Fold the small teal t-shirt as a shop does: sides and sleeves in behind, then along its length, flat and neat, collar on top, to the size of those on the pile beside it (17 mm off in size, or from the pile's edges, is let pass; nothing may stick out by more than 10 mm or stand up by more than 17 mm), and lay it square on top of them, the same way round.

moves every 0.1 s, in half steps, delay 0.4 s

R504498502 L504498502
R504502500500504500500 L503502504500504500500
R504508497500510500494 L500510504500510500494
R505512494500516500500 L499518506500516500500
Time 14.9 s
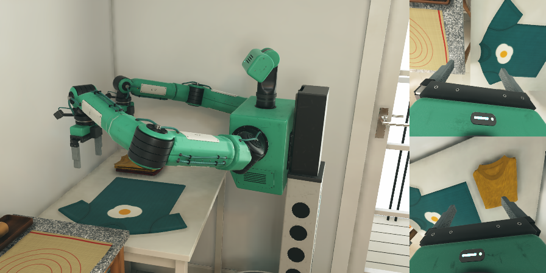C519 R411647695500600500533500594110e491610738 L404629566500600501534499594110e465589497

R506514492500520500496 L499524506500520500496
R506518492500522500500 L498526508500522500500
R506520492499524502495 L498530508500524500495
R507522490499526502500 L497532510499526502500
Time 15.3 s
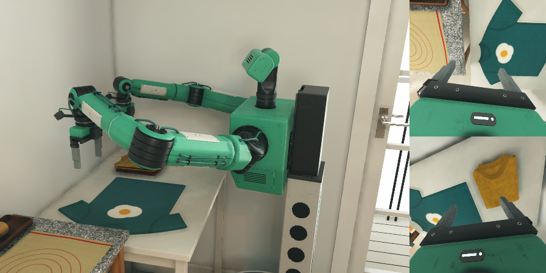C519 R411648695501600500539499592104e491611738 L403631567500600501540499592104e465590497

R508522488500528500495 L497534510499528502495
R509524487500530500500 L496536512500530500500
R507526486500532500494 L496538512500532500494
R506528488500534500500 L495542513500534500500e487506512
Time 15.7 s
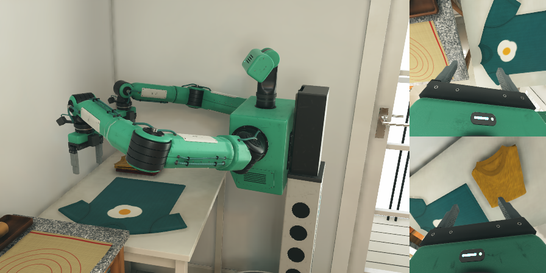C519 R412652693500600500553500585095e491613739 L403637568500600501553499585095e464591498

R507528486500534500494 L495544513500534500494
R510530485499536502500 L495544513500536500500
R510530485499536502494 L496544512500536500494
R509530487500536500500 L496544512500536500500
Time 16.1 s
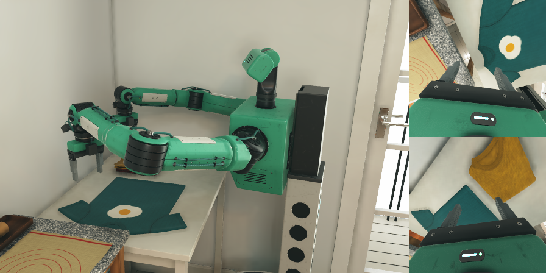C519 R413658690501600500571499571084e491616739 L401645571500600500571500571084e462594498

R508530484500536500494 L495544513500536500494
R508530484500536500500 L494544512500538500500
R507530486500536500495 L494546512501536503495e483512516
R509530487499536502500 L496544512501534503500e486508515
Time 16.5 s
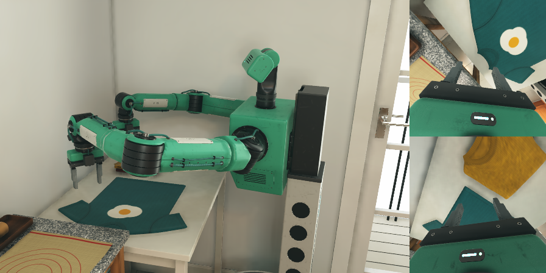C519 R414664687500600500586500550072e491620738 L400655573501600500587499550072e460596500

R510528485499534502495 L496540512500534500495
R509526487500532500500 L496540512500534500500
R506524488498532499496 L496538512500532500496
R506524488498530499500 L497536510500528500500
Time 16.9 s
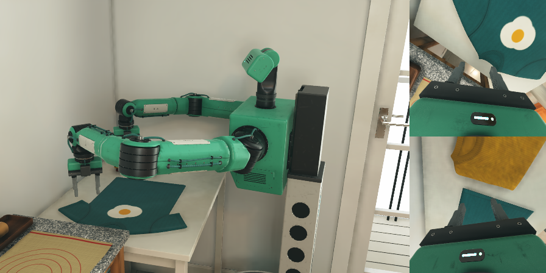C519 R416672683500600500597500522061e490625737 L398666576500600500597500522061e456600503

R507522490500526500497 L497532510500526500497
R507518490500524500500 L497528510499524502500
R506516492499522502497 L498524508499522502497
R506516492499520502500 L498522508500520500500
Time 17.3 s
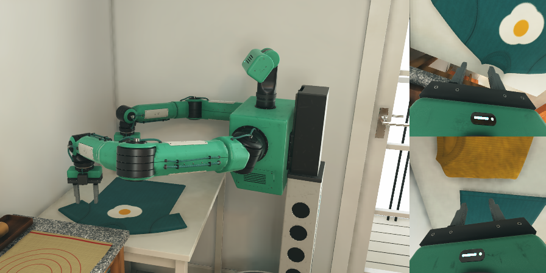C519 R417678680501600500600499499052e490628736 L397675578501600500600500499052e454603505

R505514494500518500500 L499520506500516500500
R505508496500512500500 L500514504500512500500
R503502499 Le493500510
L502498501
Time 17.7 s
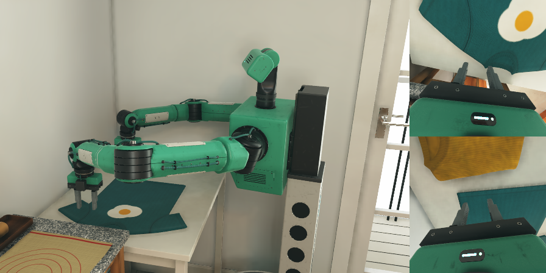C519 R417681678500600500599500485046e490630736 L396681579500600500599500484046e452604507

hold
hold
hold
hold
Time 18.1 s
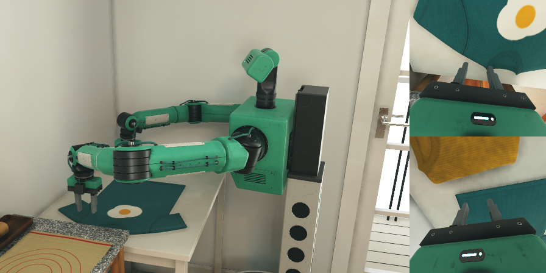C519 R418683677500600500597500478046e490631736 L395683580500600500597500477046e451605508

R504496502 L504494502
hold
R504496502 L504496502
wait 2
R504506500 L504504502
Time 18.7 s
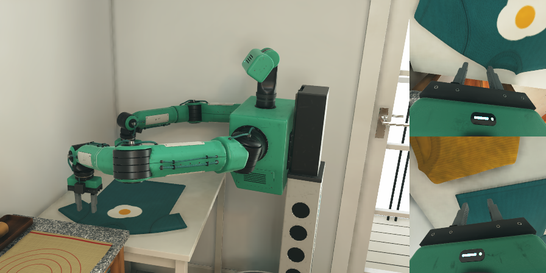C519 R418683677500600500597500478046e490631736 L396683580500600500597500478046e451605508

R504514500 L505512503
R504522500 L505520503
R504526500 L505524503
R504528500 L504528505
R506530501 L506530505
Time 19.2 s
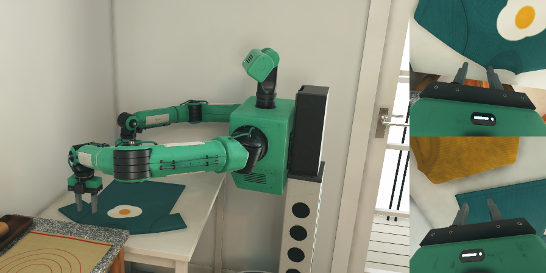C519 R418684677500600500597500478046e490632736 L396684580500600500597500478046e451605508

R506528501 L506528505
R505526498 L505524503e493506510
R505522498 L505522503e493506510
R504518500 L504516502e493506510
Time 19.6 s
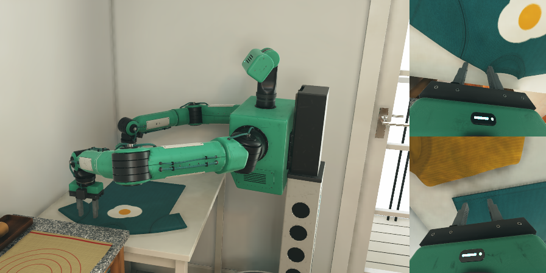C519 R419691677500600500597500478046e491635736 L397691581500600500597500478046e450608509

hold
L502500501
hold
hold
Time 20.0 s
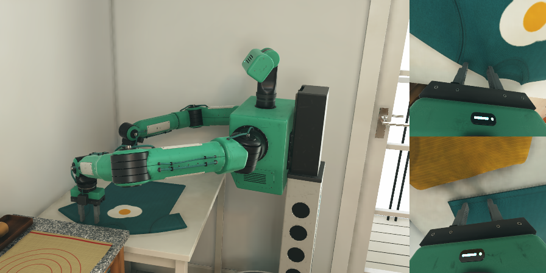C519 R419696677500600500597500478046e491638736 L397696581500600500597500478046e449609510

R502502501 L502500501
R502504501
L502500501
hold
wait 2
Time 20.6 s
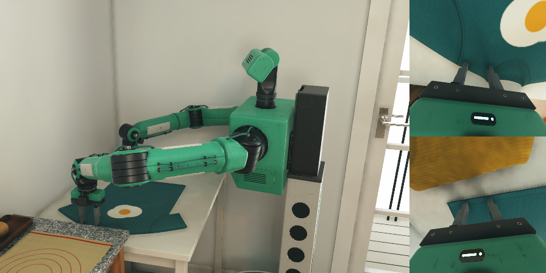C519 R419696677500600500597500478046e491638736 L397696581500600500597500478046e449610510

R504500502 L504500502
R504502502 L504502502
R502502501
hold
L503498499
hold
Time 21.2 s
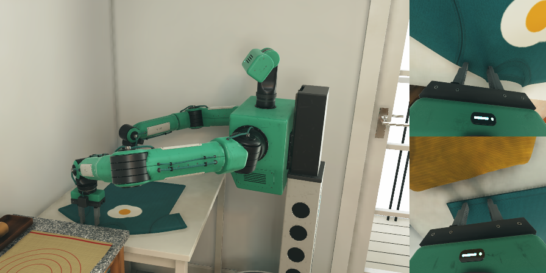C519 R419697677500600500598500478046e491638736 L397697581500600500597500478046e449610510

L502498501
hold
R504500502 L502500501
R504502502 L502502501
R502502501 L502502501
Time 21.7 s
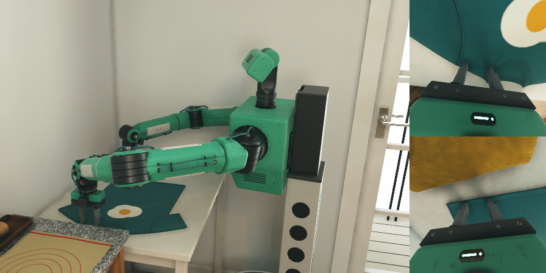C519 R419697677500600500598500478046e491639735 L397697581500600500597500478046e449610510

hold
hold
hold
R502502501
R502504501 L502504501
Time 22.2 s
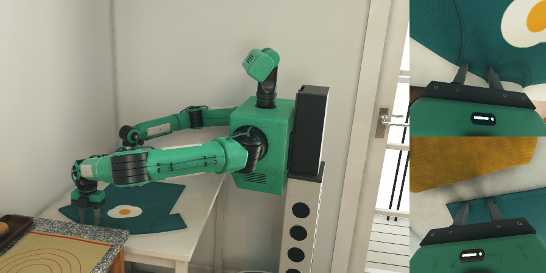C519 R419698677500600500598500478046e491639735 L397698581500600500597500478046e449610510

hold
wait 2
R502502501500500500495 L502504501500500500495
hold
hold
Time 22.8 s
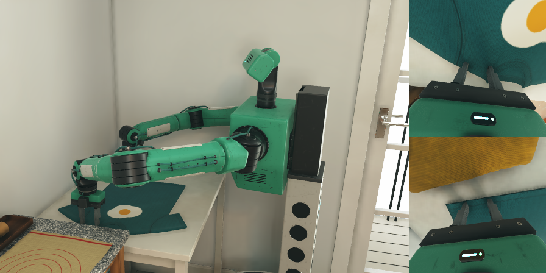C519 R419698677500600500598500478046e491639735 L397698581500600500597500478046e449610511

hold
R502502501500500500496 L503502499500500500496
hold
hold
hold
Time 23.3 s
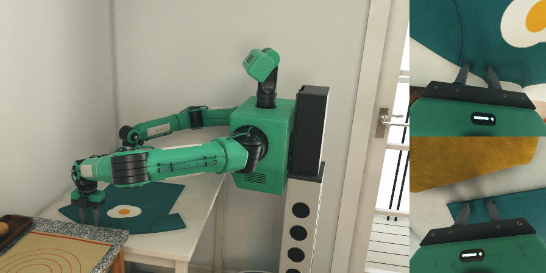C519 R419698677500600500598500478041e491639735 L397698582500600500597500478041e449610511

R504502502500500500495 L503504499500500500495
hold
hold
R502502501
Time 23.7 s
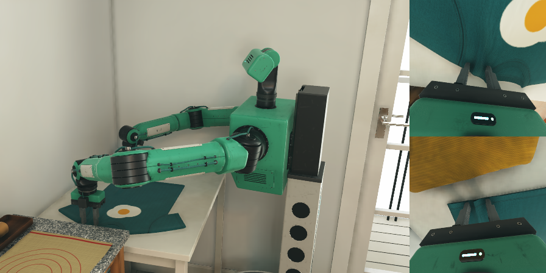C519 R419698677500600500598500478037e491639735 L397698582500600501597500478037e449610510

R502502501500500500497 L503502499498500499496
hold
hold
hold
R502502501500500500495 L503504499499500502496
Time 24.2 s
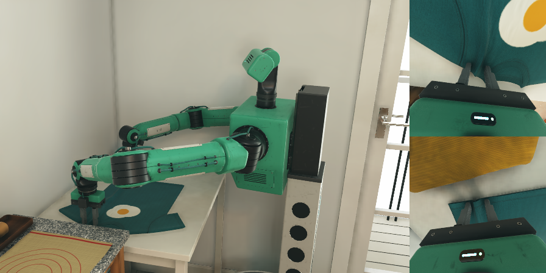C519 R419698677500600500598500478030e491639735 L397698581500600501597500478029e449610510

hold
hold
hold
R504502502499500502496 L502504501500500500496
